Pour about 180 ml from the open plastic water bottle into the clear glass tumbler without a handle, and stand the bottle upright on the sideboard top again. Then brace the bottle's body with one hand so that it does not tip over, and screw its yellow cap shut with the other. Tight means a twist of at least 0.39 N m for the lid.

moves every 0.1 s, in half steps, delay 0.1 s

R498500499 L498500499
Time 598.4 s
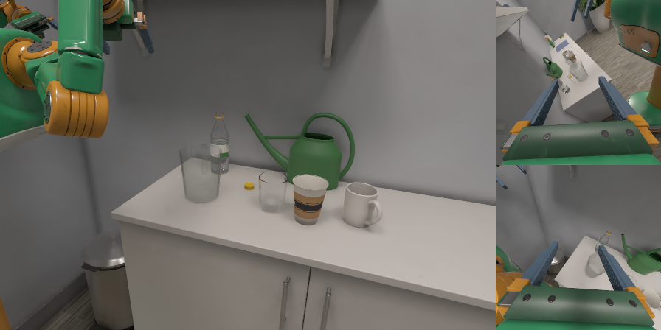C522 R437508425490550586599495514080e444524355 L368508485583540461446540426080e298515474

R498506499 L498506499
R500518497e500520500 L500518497e500518500
R500534497e500534500 L500534497e500534500
R498546499e498546499 L498546499e498544499
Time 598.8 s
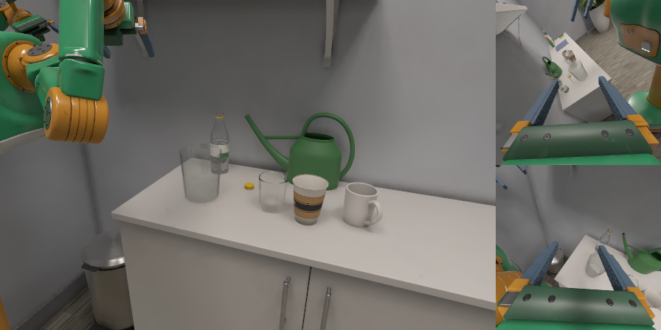C522 R437512425490550586599496514080e443529354 L368512484583540461446540426080e298519473

R498550499e496550499 L498550499e497548498
R498542499e498542499 L498542499e498540499
R498534499e503534500 L498534499e502536501
R500526497e508526503 L500524497e505532503
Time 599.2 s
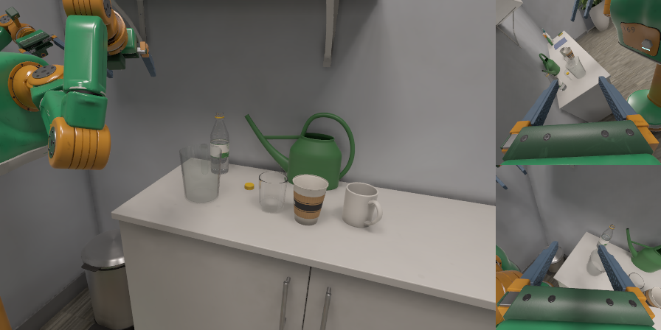C522 R437522425490550586599496514080e443538354 L368522485583540461446540426080e297529473

L500512497
hold
hold
hold
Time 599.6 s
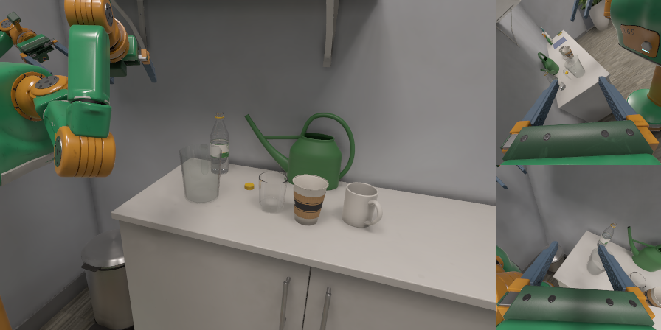C522 R438523425490550586599496514080e444540355 L368523485583540461446540426080e298531474

hold
R498502513497498508500
R499504533493494517500
R499508560485492529500
R498514587478492538500
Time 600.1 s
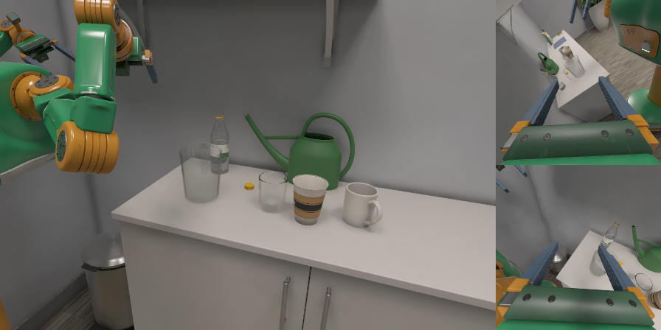C522 R437524431482553583598505517080e448535358 L368523484583540461446540426080e298531473

R494528603472494544500
R488544611466498545500
R478556609465502539500
R468564602464506534500
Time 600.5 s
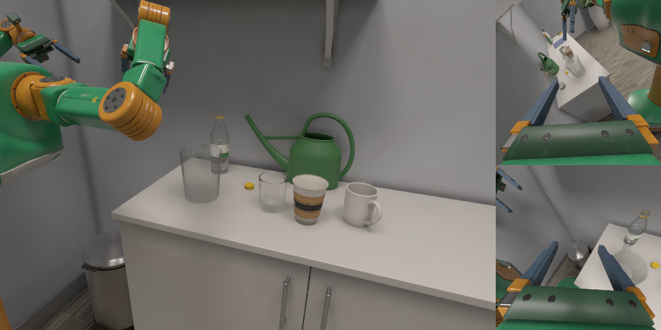C522 R435531454459562567589542516080e462525377 L368523485583540461446540426080e298531473

R461568595463510525500
R454574590463512518500
R449578584466514510500
R447582580465518505500
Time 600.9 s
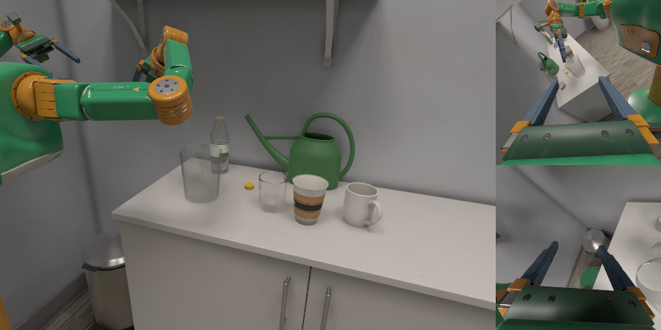C522 R427546475450571549580559496080e466529405 L368523485583540461446540426080e297531473

R446582577466522496500e472508610
R446582574468526487500e458498610
R457576572473534476500
R472566571480540466500
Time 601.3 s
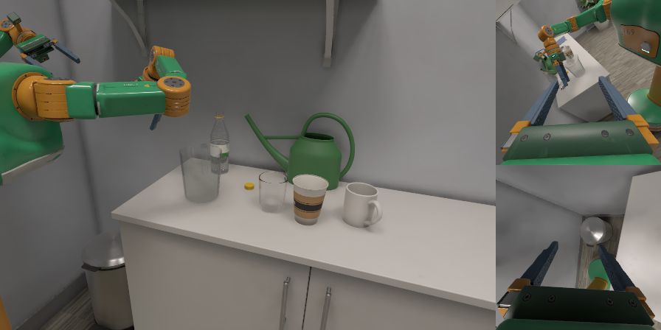C522 R415565493461585535580550467080e456529430 L368523485583540461446540426080e298531473

R500548563489546460500
R528528551498550454500
R555510536504550452500
R575498525509550452500
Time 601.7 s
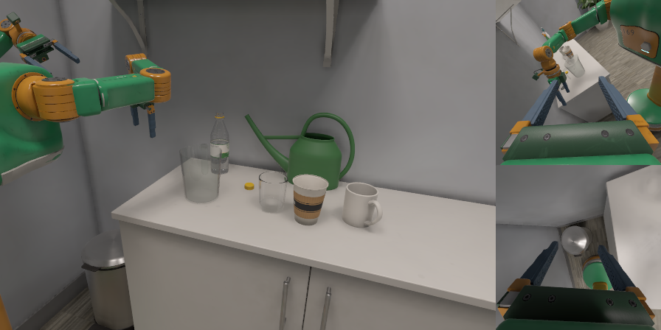C522 R417574506502594533573522436080e442525443 L368523485583540461446540426080e298531473

R592490511510550454500
R603482499512550455500
R611478485512550452500
R614476472512546452500
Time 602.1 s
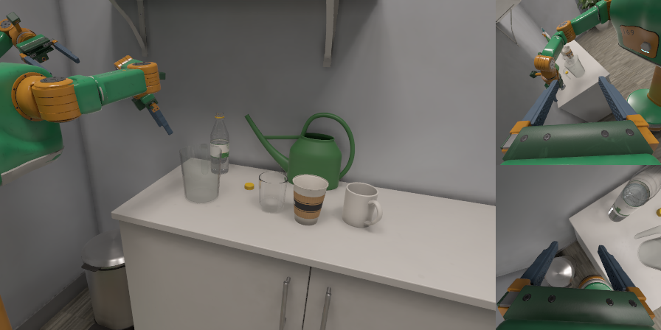C522 R437572508545584531549506413080e437523446 L368523485583540461446540426080e298531473

R610476465510542454500
R596480460507536459500
R570484466505526469500
R544488475502518480500
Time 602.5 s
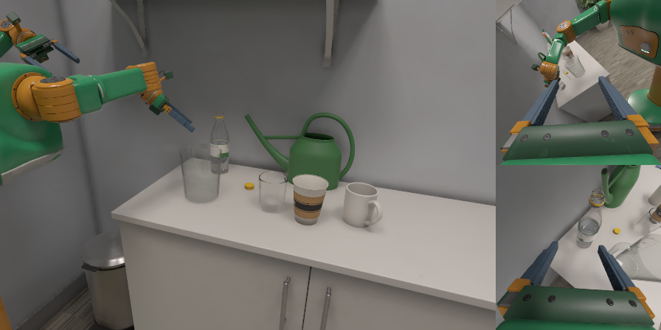C522 R459568501576563518522501403080e438524446 L368523485583540461446540426080e298531473

R523494484501510488500
hold
hold
hold
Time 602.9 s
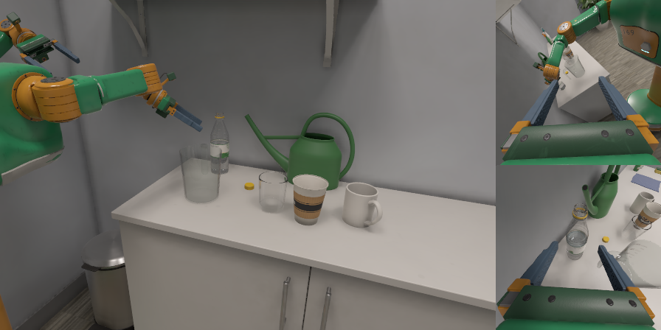C522 R464567499581557513516500401080e438525446 L368523485583540461446540426080e298531473

hold
hold
R502500494
hold
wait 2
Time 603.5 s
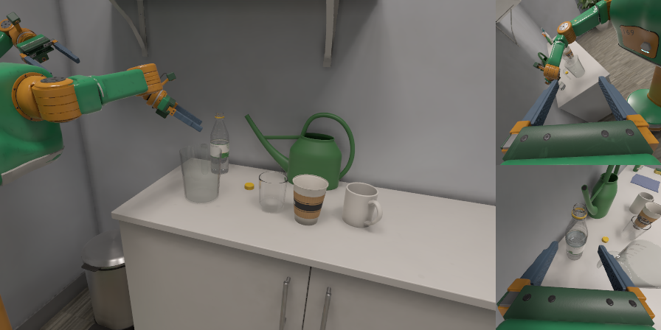C522 R464567499581557513516500401080e438525446 L368523485583540461446540426080e298531473

R504506498
R511516498
R522528500
R528540502
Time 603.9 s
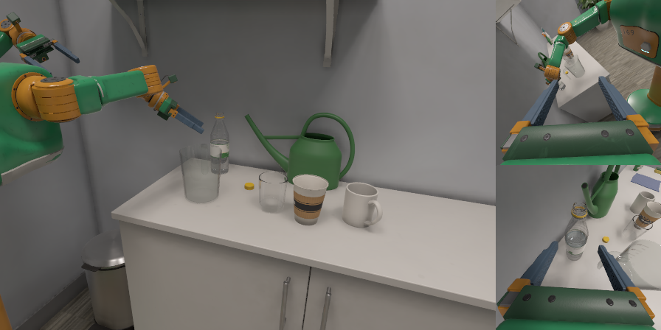C522 R466570499581558513516500401080e439527445 L368523485583540461446540426080e298531473

R534550504
R541556504
R543556505501498498500
R541550504
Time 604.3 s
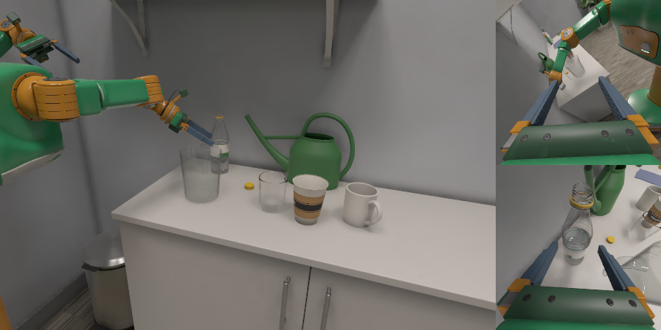C522 R475583501581557513516500401080e438534445 L368523485583540461446540426080e298531473

R537540504
R534532504
R528524502
R522516500
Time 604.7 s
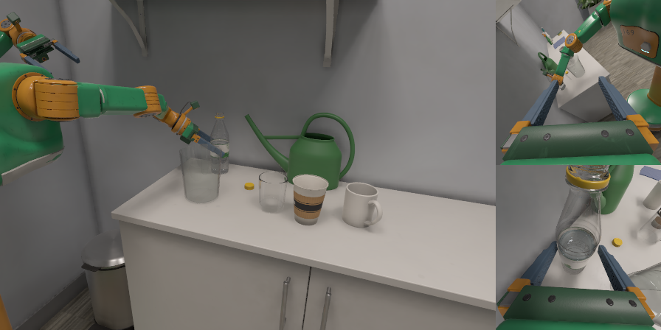C522 R483590502581557513516500401080e436540446 L368523485583540461446540426080e297531473

R514510500
R508506499
hold
hold
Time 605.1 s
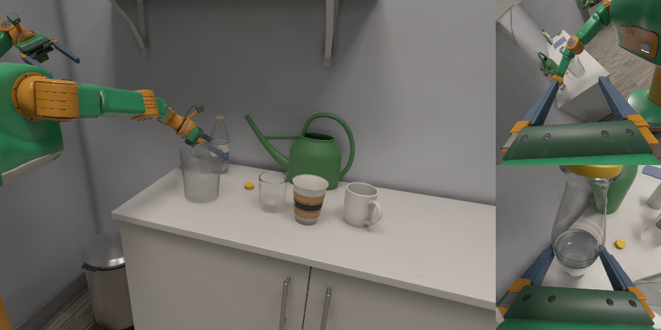C522 R485592503581557513516500401080e435541446 L368523485583540461446540426080e298531473

hold
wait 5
R499498494500500500460
R499498494500500500460
R501498496500500500460
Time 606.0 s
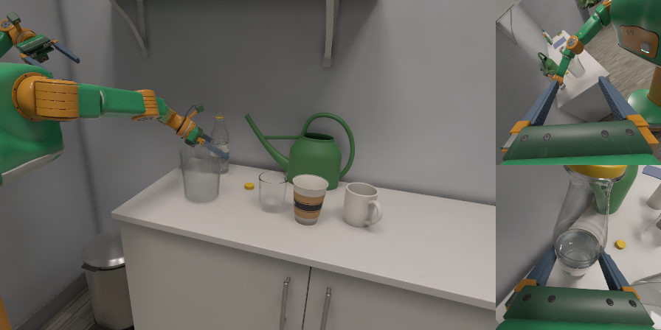C522 R485592503581557513516500401061e435541446 L368523485583540461446540426080e298531473

R500498497500500500490
R501484496500500500490
R501456491500498500490
R504438483499496502490
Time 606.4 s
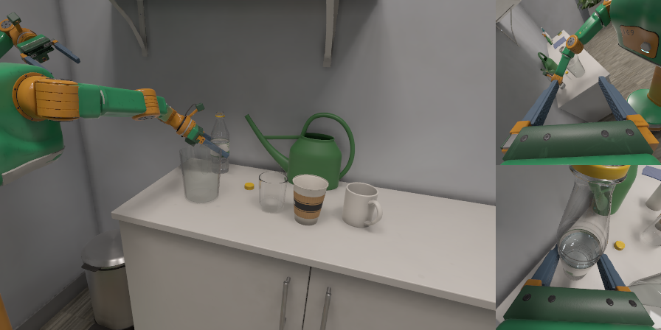C522 R485588503581557514517500401060e438538445 L368524485583540461446540426080e298531473

R508438471498494503500
R514438459495492504500
R521432446492490504500
R525428440491488503500
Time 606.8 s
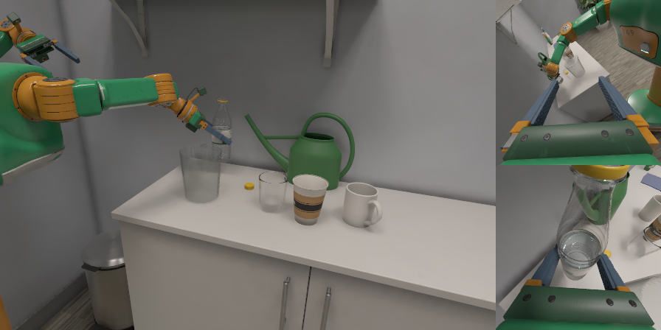C522 R488574495578560518525497403060e452527435 L368523485583540461446540426080e297531473

R527424433489484505500
R528424429488484506500
R528424429489484505500
R528426432489484505500e522476423
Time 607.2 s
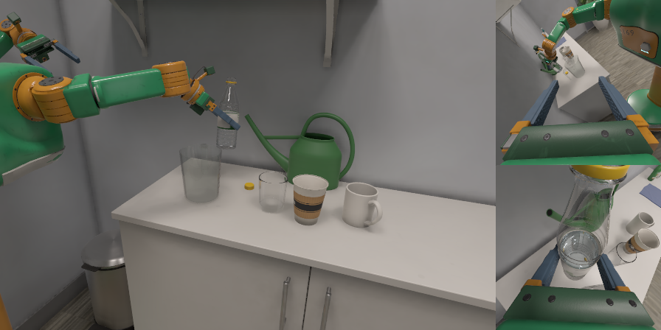C522 R494557480572565524538491408060e462519416 L368523485583540461446540426080e298531473

R526426431489484505500
R526428431489484505500
R526436431489484505500
R526452428489484505500
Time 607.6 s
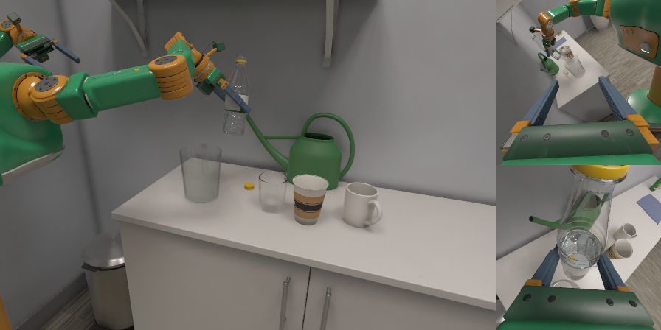C522 R500543465565571528551487415060e465518400 L368523485583540461446540426080e298531473

R526476428489482505500
R527504426489482505500
R527530423487482505500
R527548423487482505500
